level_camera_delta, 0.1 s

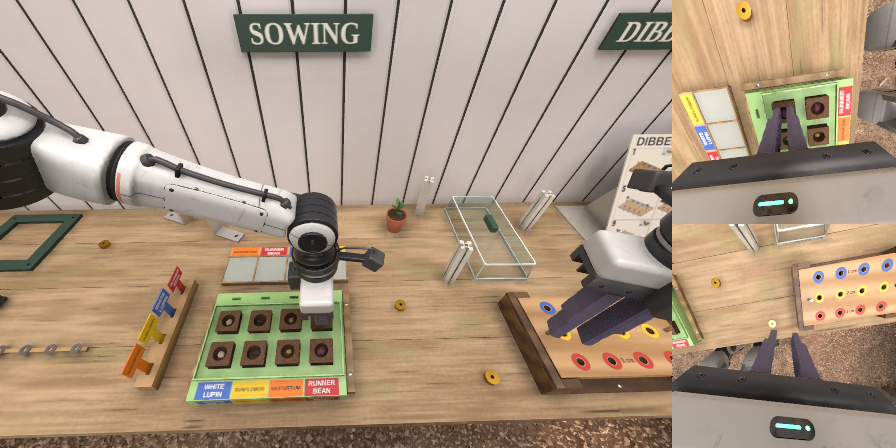R 330 366 149, 0 100 0, 96 0 -27, 27. L -29 498 233, 0 100 0, 3 0 -100, 11. Base. Head 0 46. Camera 561, 0 72 69, 100 0 0

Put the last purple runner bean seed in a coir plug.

R500500500500500500500 L500500500500500500516 B500500500
